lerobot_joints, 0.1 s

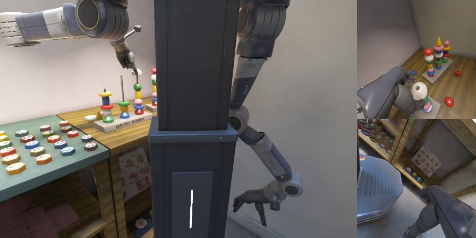R joints -7 7 125 45 3 -77 -168, 104 -289 546, 0 0 -100, 65 76 0, 96, tips 15 -12 123, 21 106 124, 4 106 125, -13 107 122, -28 104 102. L joints 67 86 -83 113 67 -61 67, 501 199 1091, 7 -36 -93, -98 -17 0, 28, tips 15 -18 124, 15 -77 125, 6 -45 63, -10 -42 56, -22 -42 51. Torso joints 641. Base. Camera -475 50 1172, 94 -7 -32, -7 -100 1
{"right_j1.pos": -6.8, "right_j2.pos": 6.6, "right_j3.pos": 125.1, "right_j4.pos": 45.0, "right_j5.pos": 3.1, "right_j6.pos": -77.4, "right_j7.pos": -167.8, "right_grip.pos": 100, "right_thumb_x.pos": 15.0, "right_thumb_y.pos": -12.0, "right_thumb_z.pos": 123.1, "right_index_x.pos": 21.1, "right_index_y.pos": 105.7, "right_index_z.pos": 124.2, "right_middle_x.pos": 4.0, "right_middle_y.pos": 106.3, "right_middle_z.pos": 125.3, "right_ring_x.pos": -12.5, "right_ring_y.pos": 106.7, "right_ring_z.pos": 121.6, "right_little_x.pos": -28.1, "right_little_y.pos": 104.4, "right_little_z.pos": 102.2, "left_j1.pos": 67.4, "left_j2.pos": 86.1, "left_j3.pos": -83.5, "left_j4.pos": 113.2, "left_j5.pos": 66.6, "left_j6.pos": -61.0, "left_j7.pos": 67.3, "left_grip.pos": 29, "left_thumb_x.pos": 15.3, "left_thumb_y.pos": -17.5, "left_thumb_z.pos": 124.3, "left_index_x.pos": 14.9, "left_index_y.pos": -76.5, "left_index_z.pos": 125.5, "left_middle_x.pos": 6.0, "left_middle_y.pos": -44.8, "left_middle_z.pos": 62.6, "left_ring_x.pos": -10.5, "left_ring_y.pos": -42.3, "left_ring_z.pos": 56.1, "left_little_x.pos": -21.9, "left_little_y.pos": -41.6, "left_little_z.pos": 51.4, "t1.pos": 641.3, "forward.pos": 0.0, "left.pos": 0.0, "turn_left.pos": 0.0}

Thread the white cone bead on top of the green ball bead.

{"right_j1.pos": -6.8, "right_j2.pos": 6.6, "right_j3.pos": 125.1, "right_j4.pos": 45.0, "right_j5.pos": 3.2, "right_j6.pos": -77.4, "right_j7.pos": -167.8, "right_grip.pos": 100, "right_thumb_x.pos": 14.9, "right_thumb_y.pos": -12.0, "right_thumb_z.pos": 123.1, "right_index_x.pos": 21.1, "right_index_y.pos": 105.6, "right_index_z.pos": 124.3, "right_middle_x.pos": 3.9, "right_middle_y.pos": 106.3, "right_middle_z.pos": 125.3, "right_ring_x.pos": -12.6, "right_ring_y.pos": 106.7, "right_ring_z.pos": 121.6, "right_little_x.pos": -28.2, "right_little_y.pos": 104.3, "right_little_z.pos": 102.2, "left_j1.pos": 67.7, "left_j2.pos": 83.4, "left_j3.pos": -86.1, "left_j4.pos": 113.3, "left_j5.pos": 63.1, "left_j6.pos": -59.6, "left_j7.pos": 67.5, "left_grip.pos": 13, "left_thumb_x.pos": 16.3, "left_thumb_y.pos": -35.2, "left_thumb_z.pos": 121.0, "left_index_x.pos": 16.8, "left_index_y.pos": -59.4, "left_index_z.pos": 122.4, "left_middle_x.pos": 6.0, "left_middle_y.pos": -44.3, "left_middle_z.pos": 63.3, "left_ring_x.pos": -10.2, "left_ring_y.pos": -42.2, "left_ring_z.pos": 56.2, "left_little_x.pos": -21.3, "left_little_y.pos": -41.1, "left_little_z.pos": 51.7, "t1.pos": 641.3, "forward.pos": 0.0, "left.pos": 0.0, "turn_left.pos": 0.0}
